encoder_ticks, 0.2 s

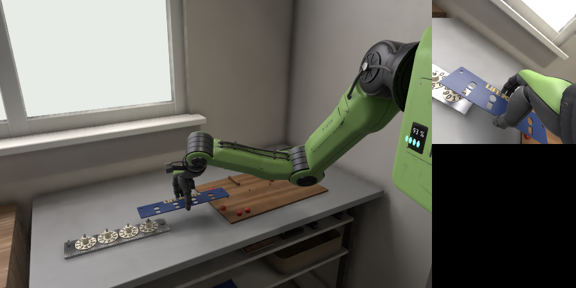R joints 10 35 101 -98 69, 472 -449 68, 0 -1 -100, 31 -95 1, 55, tips 15 12 124, 23 81 126, 6 81 125, -10 38 61. Torso joints 660. Base. Camera 455 373 538, -9 -94 -34, -99 10 -1
2162,2449,3192,936,2839,55,15,12,124,23,81,126,6,81,125,-10,38,61,660,0,0,2048

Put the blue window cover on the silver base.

2162,2449,3193,936,2839,40,16,22,123,23,75,125,6,76,124,-10,39,61,660,7,0,2117
